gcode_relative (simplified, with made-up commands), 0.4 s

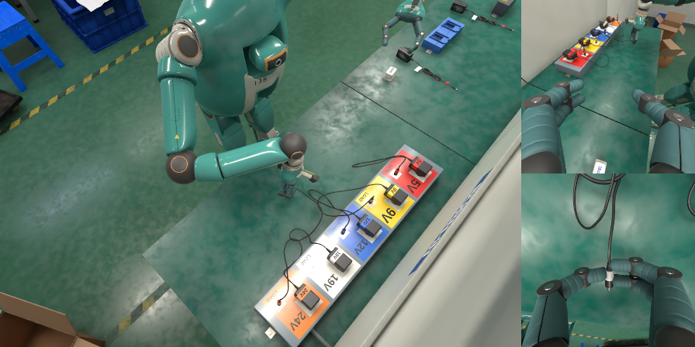R 433 -203 845, 3 1 -100, 30 -95 0, 4, tips 0 -10 128, 12 10 129, -12 12 129. L 401 360 1045, 30 -81 -50, -94 -35 0, 68, tips 0 43 145, 12 -42 146, -12 -42 146. Base. Camera 745 -630 1841, -37 34 -86, 72 69 -3

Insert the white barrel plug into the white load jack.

T1 G91 G1 X39.5 Y-36.6 Z64.3 A5.5 B-19.8 C-1.4 S0.0
T2 G91 G1 X0.0 Y0.0 Z0.0 A0.0 B0.0 C0.0 S68.1
